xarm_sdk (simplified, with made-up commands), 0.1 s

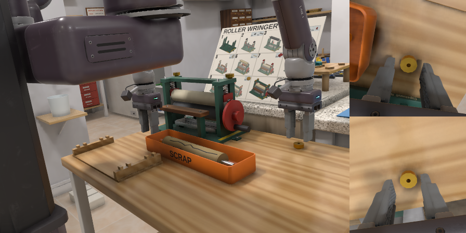R 494 -281 40, 0 0 -100, 22 98 0, 38. L 367 155 42, -1 0 -100, 11 99 0, 38. Base. Camera -287 -520 324, 73 63 -26, 63 -77 -10
right.set_servo_cartesian([494.3, -281.4, 39.5, -179.9, 0.0, 167.2])
right.set_gripper_position(346)
left.set_servo_cartesian([366.8, 154.8, 41.8, -180.0, -0.8, 173.9])
left.set_gripper_position(344)
base.move(0.0, 0.0, 0.0)

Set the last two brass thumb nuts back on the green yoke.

right.set_servo_cartesian([494.0, -281.5, 36.5, -179.9, 0.0, 167.2])
left.set_servo_cartesian([367.5, 155.3, 38.9, -180.0, -0.7, 173.9])
